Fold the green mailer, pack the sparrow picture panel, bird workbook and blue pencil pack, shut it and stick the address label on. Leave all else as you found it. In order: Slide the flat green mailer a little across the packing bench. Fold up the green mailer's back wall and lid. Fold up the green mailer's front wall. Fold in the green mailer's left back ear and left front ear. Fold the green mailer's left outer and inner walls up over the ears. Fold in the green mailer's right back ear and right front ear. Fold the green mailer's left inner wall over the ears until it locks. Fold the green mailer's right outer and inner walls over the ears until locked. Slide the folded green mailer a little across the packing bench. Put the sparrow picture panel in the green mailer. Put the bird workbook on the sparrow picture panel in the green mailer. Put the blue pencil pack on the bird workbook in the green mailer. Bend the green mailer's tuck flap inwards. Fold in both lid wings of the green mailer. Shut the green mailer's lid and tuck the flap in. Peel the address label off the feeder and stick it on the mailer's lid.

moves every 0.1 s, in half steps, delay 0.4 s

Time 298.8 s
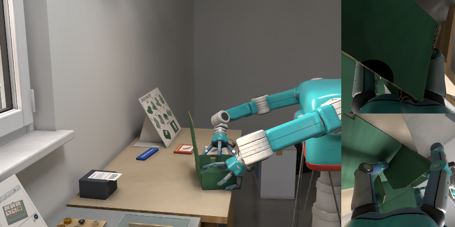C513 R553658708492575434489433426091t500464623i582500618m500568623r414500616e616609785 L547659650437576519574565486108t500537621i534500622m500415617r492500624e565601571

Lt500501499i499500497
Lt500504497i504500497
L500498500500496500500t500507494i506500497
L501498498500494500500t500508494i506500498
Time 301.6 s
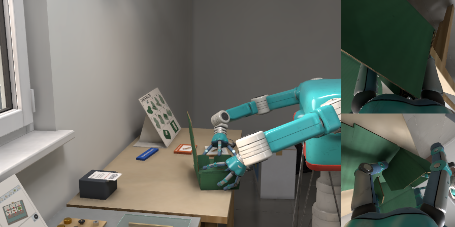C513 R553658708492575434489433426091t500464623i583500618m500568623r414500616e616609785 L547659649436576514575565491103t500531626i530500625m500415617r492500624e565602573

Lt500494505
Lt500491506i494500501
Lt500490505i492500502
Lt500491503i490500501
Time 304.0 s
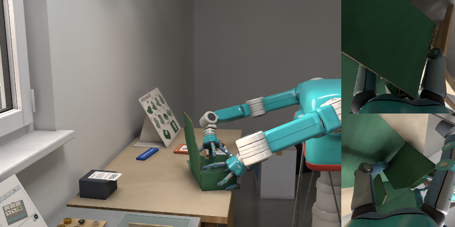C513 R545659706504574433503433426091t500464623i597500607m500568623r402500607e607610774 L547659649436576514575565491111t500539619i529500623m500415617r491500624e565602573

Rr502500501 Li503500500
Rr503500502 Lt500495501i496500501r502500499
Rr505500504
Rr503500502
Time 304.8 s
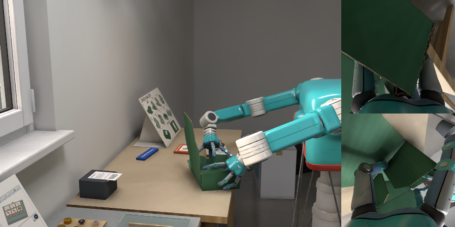C513 R545659706503574433503433426091t500463623i597500607m500568623r404500608e607610774 L547659649436576514575565491101t500529627i538500622m500415617r494500621e565602573

hold
hold
hold
hold
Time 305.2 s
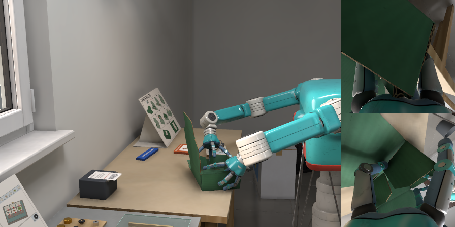C513 R545659706503574433502433426091t500463623i590500613m500568623r406500610e607610774 L547659649436576514575565491101t500529626i536500623m500415617r494500621e565602573

hold
hold
Ri509500493r497500498
Rr485500488
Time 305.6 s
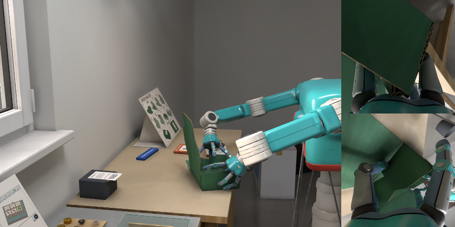C513 R545659706503574433502433426091t500463623i589500614m500568623r414500616e607610774 L547659649436576514575565491101t500529626i536500623m500415617r494500621e565602573

Rr484500487
Rr487500488
Rr496500496
hold
hold
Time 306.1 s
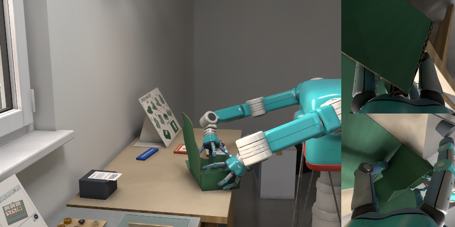C513 R545659706504574433503433426091t500463623i595500610m500568623r411500614e607610774 L547659649436576514575565491101t500529626i536500623m500415617r494500621e565602573

hold
Lt500507496r498500502
Lt500509494r497500503
Lt500509494
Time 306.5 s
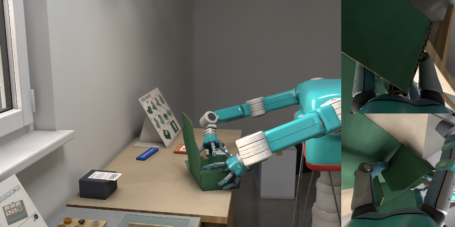C513 R545659706504574433503433426091t500463623i597500607m500568623r401500606e607610774 L547659649436576514575565491101t500529626i536500623m500415617r494500621e565602573

hold
Lt500500501r501500500
R500496504 Lt500497503r502500499
R499496511
R498496520e502492508 Lt500496503r502500498
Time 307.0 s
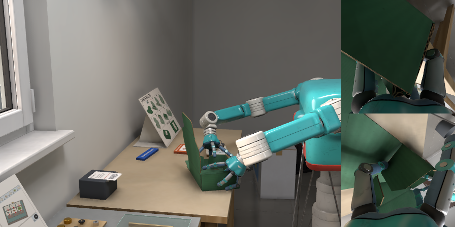C513 R545659706504574433503433426091t500463623i597500607m500568623r401500606e607610774 L547659649436575514575565492109t500537620i536500623m500415617r491500624e565602573

R499496527 Lt500495503r503500497
R497494530 Lr503500497
R496494528 Lr503500497
R498494520 Lt500501499r502500499
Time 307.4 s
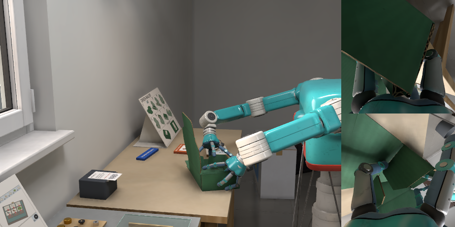C513 R545659707504574433503433426091t500463623i597500607m500568623r401500606e607610774 L547659649436576514575565492107t500535623i536500623m500415617r491500624e565602573

Lt500504496r501500500
hold
Lt500503499r499500502
Lt500501501r498500503
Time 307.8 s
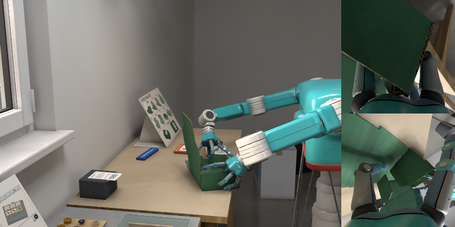C513 R544658714504574433503433426091t500463623i597500607m500568623r401500606e608608777 L547659649436576514575565491103t500532625i536500623m500415617r493500621e565602573

Lr510500495
Lt500499501
Lt500499501
Lt500499501i496500499r505500497
Li495501499r502500499
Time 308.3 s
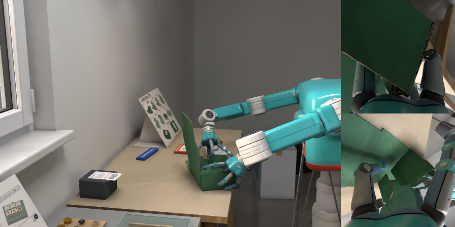C513 R544658714504574433503433426091t500463623i597500607m500568623r401500606e608608777 L547659649436576514575565492107t500535623i536500623m500415617r492500624e565602573

Lt500501500i495501499
Lt500502499i496501499r502499499
Lt500503498i496501499r502499499
hold
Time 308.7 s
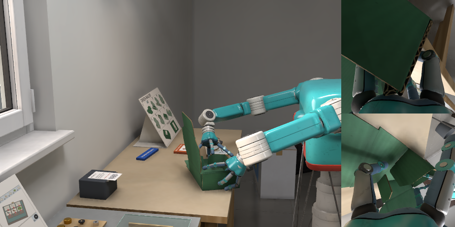C513 R544658714504574433503433426091t500463623i597500607m500568623r401500606e608608777 L547659649436576514575565491105t500534624i537500623m500415617r497500621e565602573

hold
hold
hold
L503496499506500501500
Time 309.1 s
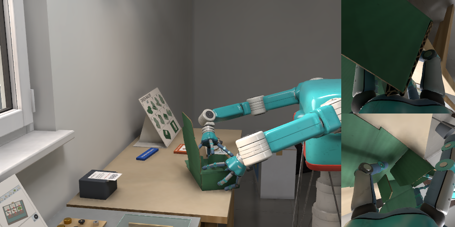C513 R544658714504574433503433426091t500463623i597500607m500568623r402500606e608608777 L547659649436576514575565491107t500535622i536500623m500415617r496500622e565602573

L503496499512500502500
L502498497515500502500e509502480
L501498498517500503500
L501496498516500504500
L501496498514500503500
